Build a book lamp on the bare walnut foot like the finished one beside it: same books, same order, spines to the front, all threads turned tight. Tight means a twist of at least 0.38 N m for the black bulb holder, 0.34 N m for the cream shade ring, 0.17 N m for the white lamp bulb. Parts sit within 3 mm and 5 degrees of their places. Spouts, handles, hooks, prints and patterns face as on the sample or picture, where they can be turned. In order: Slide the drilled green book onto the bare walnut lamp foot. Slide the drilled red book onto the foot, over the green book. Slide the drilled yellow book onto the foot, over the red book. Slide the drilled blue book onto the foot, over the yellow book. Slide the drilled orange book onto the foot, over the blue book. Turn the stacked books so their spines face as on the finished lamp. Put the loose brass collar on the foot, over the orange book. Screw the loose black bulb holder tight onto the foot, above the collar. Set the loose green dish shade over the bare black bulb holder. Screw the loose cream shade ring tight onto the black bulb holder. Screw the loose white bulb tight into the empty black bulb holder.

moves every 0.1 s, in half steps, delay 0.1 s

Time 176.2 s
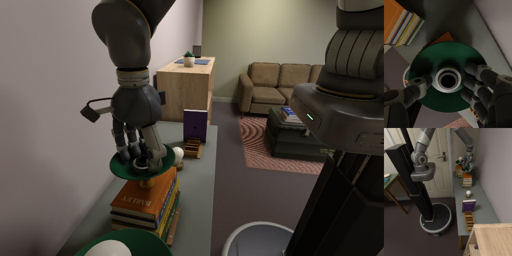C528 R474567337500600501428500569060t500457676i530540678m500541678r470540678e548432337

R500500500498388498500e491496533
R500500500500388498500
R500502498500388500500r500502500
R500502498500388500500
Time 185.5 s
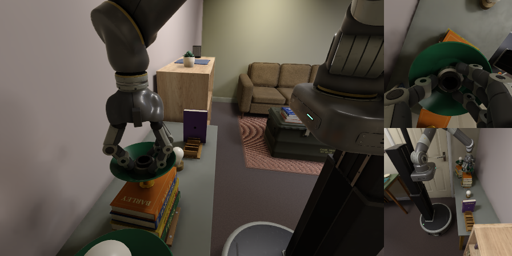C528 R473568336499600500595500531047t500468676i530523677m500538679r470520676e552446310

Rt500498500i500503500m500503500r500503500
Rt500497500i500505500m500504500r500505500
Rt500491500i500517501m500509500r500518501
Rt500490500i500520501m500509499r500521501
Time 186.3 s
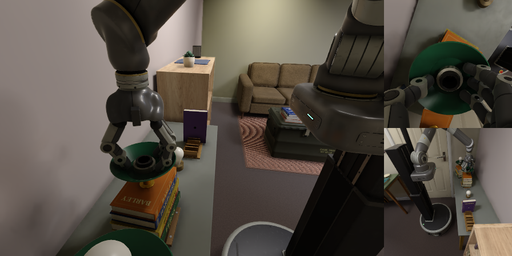C528 R473568336499600500596501527066t500460675i530537677m500549678r470536677e553446310

R502500502t500492501i500509501r500508502
R505498503t500491501m500499500r500509502
R505496503t500494501i500507502m500498500r500507502
R504498501t500499501i500503501m500495500r500503501
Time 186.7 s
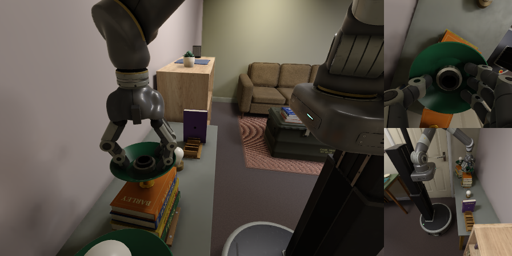C528 R473567337499600500596501526069t500456675i530539677m500548678r470539678e553445310

Rt500502500i500501501m500495500r500501500
Rm500495500
Rt500501500i500501500m500499500r500500499
Rt500503500i500499500m500499500r500499500
R502494502t500502500i500501500r500501500
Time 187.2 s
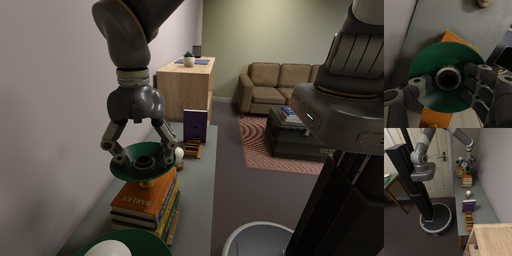C528 R474566337500600501596500527064t500456676i530539678m500543678r470539678e553445310

R500482502t500499500i500504501m500501500r500503501
R498462502498498500500t500496500i500506500r500505500
R499446506498492498500t500497500i500503500m500500499r500503500
R501446516499478496500t500496500i500504500m500502500r500504500
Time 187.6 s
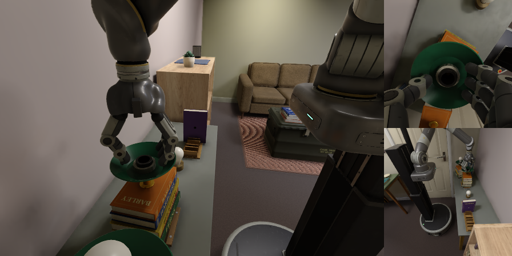C528 R474562337499600500596501527064t500456676i530542678m500544678r470542678e555442311

R500452529499462496500t500497500
R499466541497446495500
R499480553496432493500
R498488558496426493500
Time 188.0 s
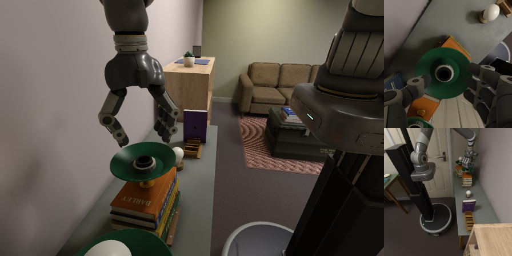C528 R474552343502600499585498553069t500453676i530545678m500545678r470545678e556435320

R500492557495424495500
R502494555493424495500
R504498554493424495500
R504504554493422497500
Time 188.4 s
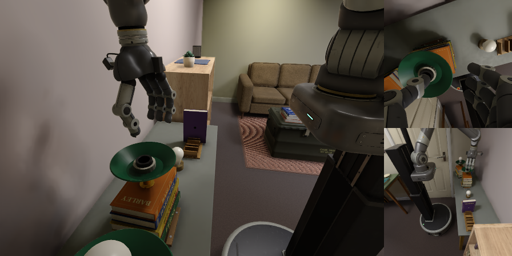C528 R474550355508600498542498591069t500453676i530545678m500545678r470545678e551431333

R505506552491424498500
R507510550487424499500
R506516548486424501500
R508520547486424503500
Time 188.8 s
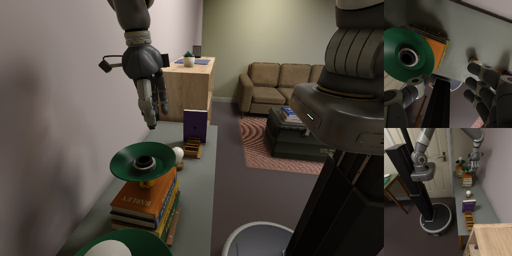C528 R475551367511599496483505598069t500453676i530545678m500545678r470545678e547430345

R510522545486424503500
R510526545484424503500
R510530545486426503500
R513534542488426503500e483510536
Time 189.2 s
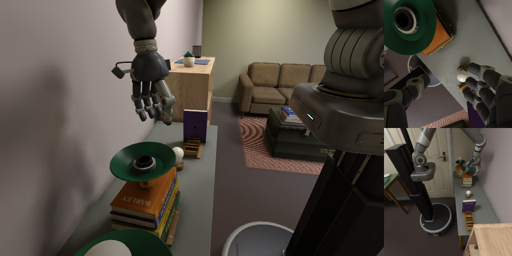C528 R477556377512599492431514571069t500453676i530545678m500545678r470545678e544430357

R515538540489424505500
R516542537491424506500
R517544539495426507500
R519546539498426511500
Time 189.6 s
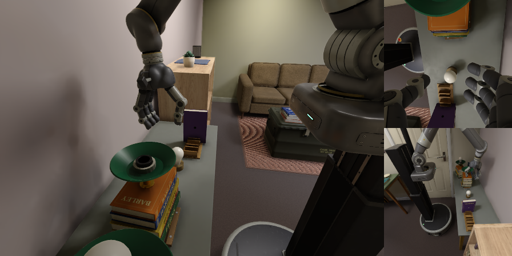C528 R480565386514599492403516520069t500453676i530545678m500545678r470545678e541432366

R520550537498424511500
R522554534499424513500
R522556534499426515500
R521558532501434512500
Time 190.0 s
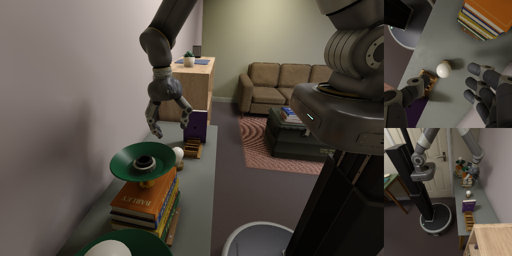C528 R485576395509600497408508462069t500453676i530545678m500545678r470545678e540434374

R518558527500442510500
R514556519500454508500
R509550514500468508500
R506538509501484504500
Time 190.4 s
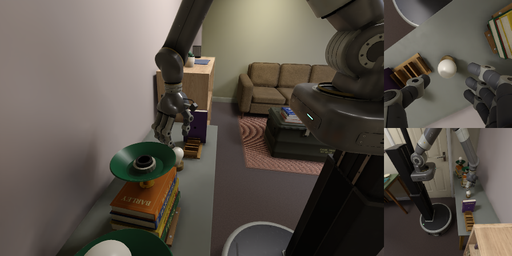C528 R488589401502600499433501425069t500453676i530545678m500545678r470545678e538437384

R503524503500494502500
R500512500
hold
hold
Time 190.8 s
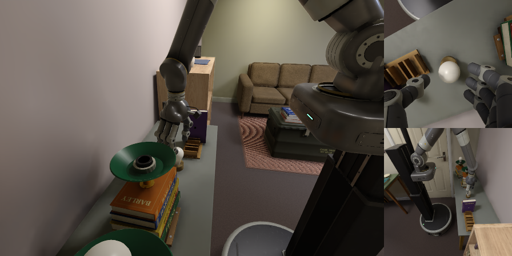C528 R489596402500600499440499420069t500453676i530545678m500545678r470545678e535440387

hold
R498506498
R498512498502500500500t500501500
R498520500t500504500i500498500m500498500r500498500
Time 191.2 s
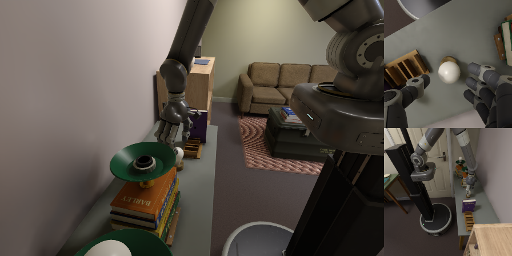C528 R489596402500600499440500420069t500453676i530545678m500545678r470545678e535441387

R500526500t500502500
R500532500t500505500i500497500m500497500r500497500
R500534500t500499500i500499500m500499500r500499500
R502532500t500499500
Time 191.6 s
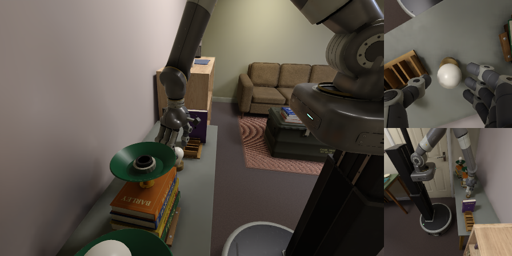C528 R489603402501600500440500420064t500456676i530543678m500543678r470543678e531445387

R502524500
R500516500
R498510500
R500506500
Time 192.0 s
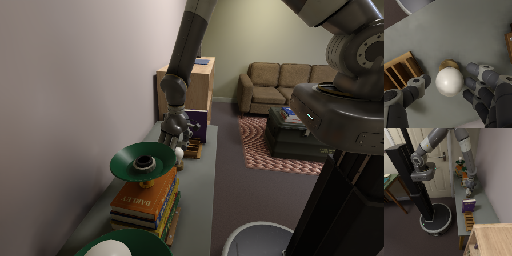C528 R489608402501600500440500420065t500455676i530543678m500543678r470543678e529449389

hold
hold
Rt500504500i500496500m500496500r500496500
Rt500512500i500488500m500488500r500488500
Rt500512500i500488500m500488500r500488500
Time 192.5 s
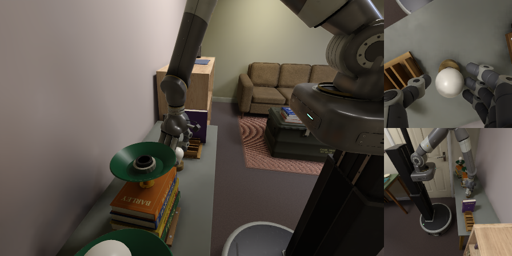C528 R489608402500600500440500420062t500456676i530542678m500541678r470541678e528449389

Rt500512500i500488500m500487500r500488500
Rt500502499i500500499m500498499r500499499
Rt500508498i500499499m500494498r500499499
Rt500515495i500496498m500490496r500497498
Rt500517495i500494498m500488497r500494498
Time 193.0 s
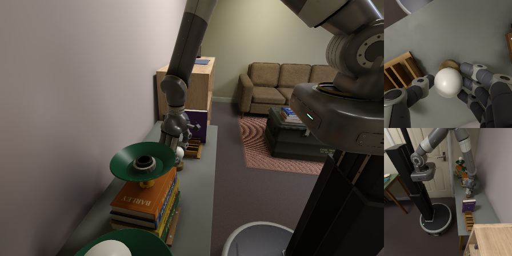C528 R489608402500600500440500420050t500463676i530532678m500536679r470531678e528449389

Rt500517496i500493499m500484497r500493499
Rt500515496m500482496r500495499
Ri500495500m500479496r500496500
Rt500515496i500495499m500478495
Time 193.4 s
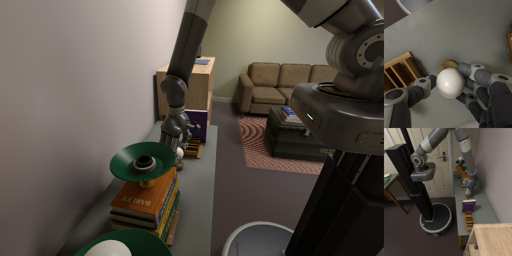C528 R489608402501600500440500420048t500468675i530526677m500539679r470525676e528449389

hold
R500498500
R500486500
R500468498
R499442494502492500500
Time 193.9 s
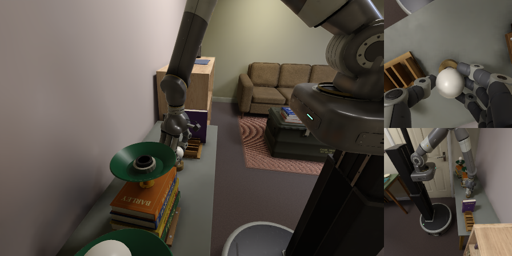C528 R489607402500600500440500420047t500467675i530525677m500538679r470524677e529448388

R498416490502482498500e540444469
R499396484503470493500e552438464
R497386476504458491500e558438465
R495384468504446489500
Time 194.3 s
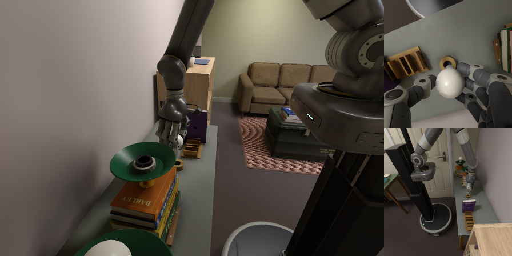C528 R488590400502600502451502413047t500467675i530525676m500538679r470524677e538437383

R491386459503438487500
R487392452503436487500
R482398445502436489500
R478406437500438492500
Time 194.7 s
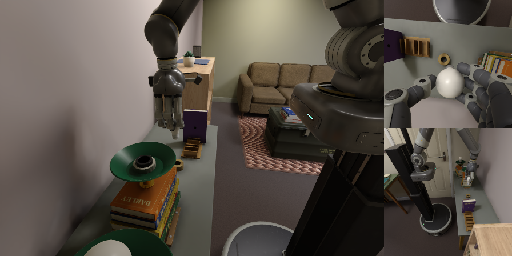C528 R487564391508599507494507400047t500467675i530525676m500538679r470524677e550426376

R477414431496440493500
R473426424495442495500
R472440418493442497500
R472456410491440498500
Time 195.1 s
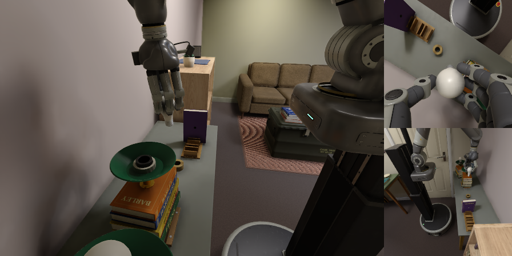C528 R482545376508599509540505408047t500467675i530525676m500538679r470524677e558421372

R473470404490438500500
R475482403488436503500
R480494406488438503500
R484508417491442504500
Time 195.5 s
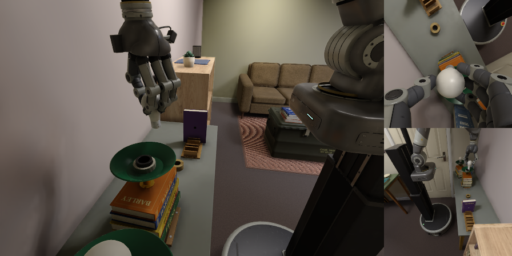C528 R476538355504600505578500438047t500467675i530525676m500538679r470524677e557421370

R489518429493450504500
R493526448495462503500
R497530466497476503500
R499524484497488503500
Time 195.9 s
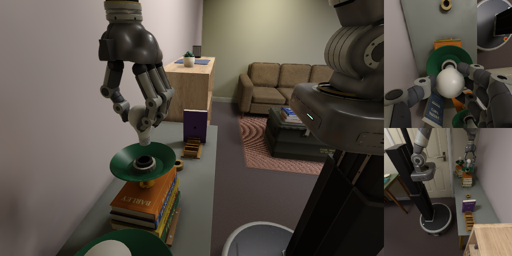C528 R473541339501600501596499472047t500467675i530525676m500538679r470524677e553424368

R501516496
hold
R500502502
hold
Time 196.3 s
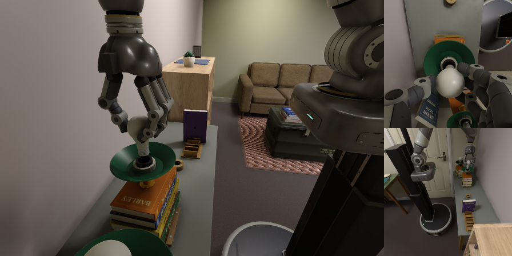C528 R473545337500600500597500477047t500467675i530525676m500538679r470524677e551425368

hold
hold
R500504500
R500508502498500502500
R500510502
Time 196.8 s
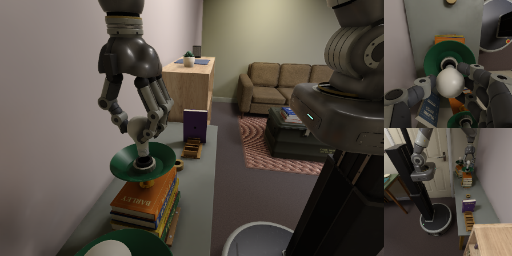C528 R473546337500600500597500477047t500467675i530525676m500538679r470524677e551425368

R500510502498500502500
R500510500r500497499
R500512500
R500512500
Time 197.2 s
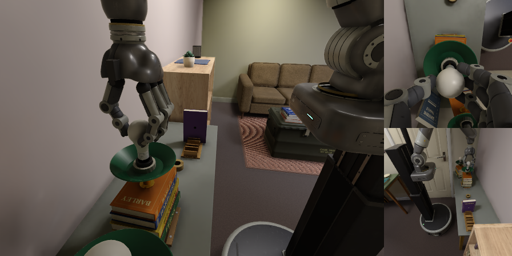C528 R473549337498600499597501477047t500467675i530525676m500538679r470524676e551425369

R500510500
R502510500
R502512502
R500512502e499502494
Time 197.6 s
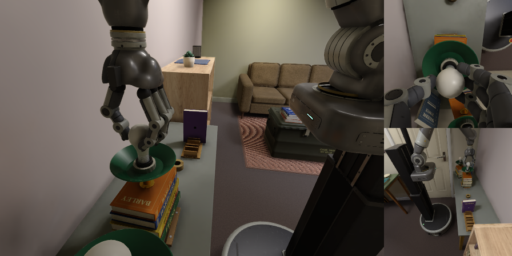C528 R473551337498600499597501477047t500467675i530525676m500538679r470524676e549426369

R498510500
R500500500
R500498502
hold
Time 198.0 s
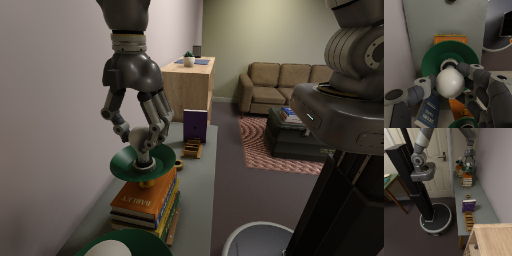C528 R473552337498600499597501477047t500467675i530524676m500538679r470524676e549426368

hold
hold
hold
R500500502500530500500
R501500504500564500500t500520494i500493498m500476494r500494498
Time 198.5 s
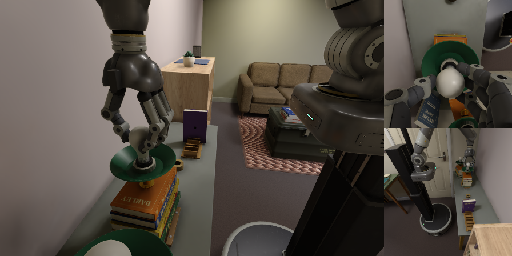C528 R473552337498600499596501474047t500467675i530524676m500538679r470524676e549426368

R503500503500584500500t500522494m500475494r500493498
R503500503500596500500t500523493i500492497m500474493r500492497
R503500503500600500500
R503500503498602500500
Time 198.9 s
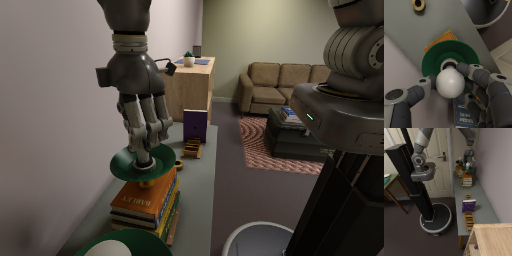C528 R473552338498600500559502419047t500468675i530523676m500538678r470523676e551425363

R505500503498602500500
R505500503500604500500
R504500501500606498500
R504500501498606498500
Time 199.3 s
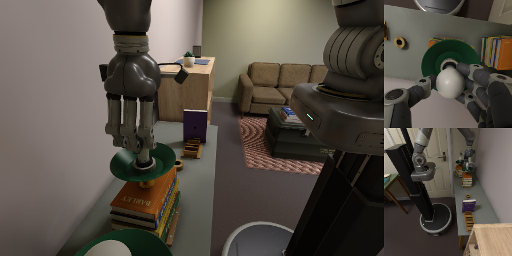C528 R474552338498600502484502401047t500468675i530523676m500538678r470523676e552425358

R504500499498606500500
R504500499500606500500
R503500497500606500500
R502500498498606500500
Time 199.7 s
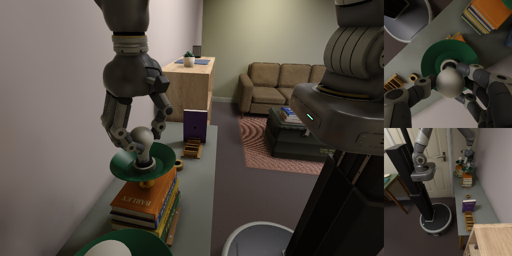C528 R475552338501600502417502445047t500468675i530523676m500538678r470523676e552425352

R502500498498606500500
R502500498500608500500e505504466
R500500498500612500500
R500500498500612502500
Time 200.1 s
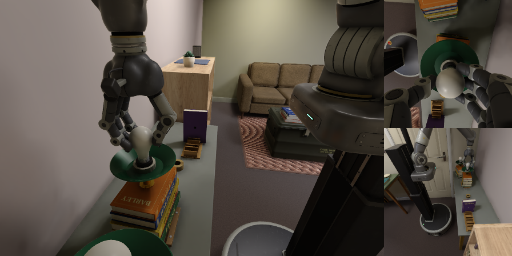C528 R475553337502600501403502525047t500468675i530523676m500538678r470523676e553426346

R498500498500610502500
R498500498500610500500
R498500498500612500500
R496500499500610500500
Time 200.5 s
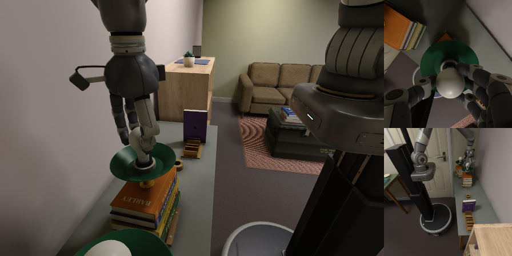C528 R474553336502600499456502590047t500468675i530523676m500538678r470523676e554427340

R496500501500610500500
R496500501500610500500
R497500503502610500500
R497500503502612500500
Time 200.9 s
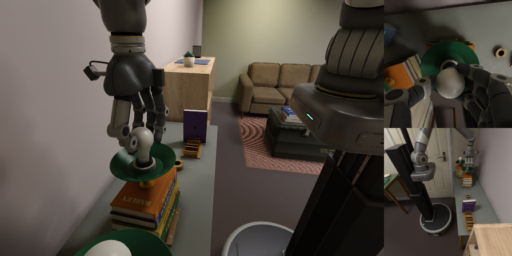C528 R473553336501600497539502592047t500468675i530523676m500538678r470523676e555429333

R497500503500608500500t500515496i500495499m500483497r500496499e510518451
R499500504500596500500t500503500i500499500m500496500r500499500
R499500504502580500500t500499500i500501500m500501500r500501500
R503500503500558500500t500498500i500502500m500502500r500502500
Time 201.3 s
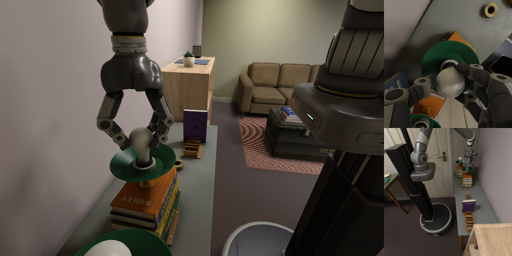C528 R473553337499600497593502537049t500466676i530524676m500539679r470523676e557433323

R507500505500530500500t500497500i500504500m500503500r500504500
R507500505502496498500t500495499i500508500m500505499r500508500
R505500503502462498500t500491499i500514501m500506499r500515501
R502502500500424500500t500491499i500513501m500503499r500513501
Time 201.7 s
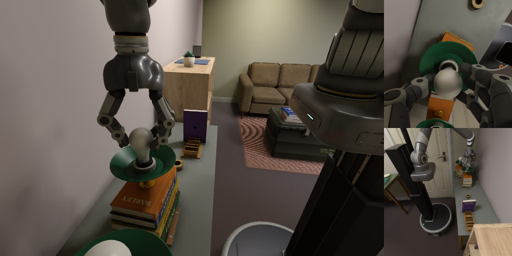C528 R474553337499600498597502526059t500461676i530530676m500543678r470529676e558434320

R500500500500396500500t500493500i500509501m500498500r500510501
R500498502502388500500t500498501i500505501r500505501
R498500500502388502500t500501501
R500500498500388502500
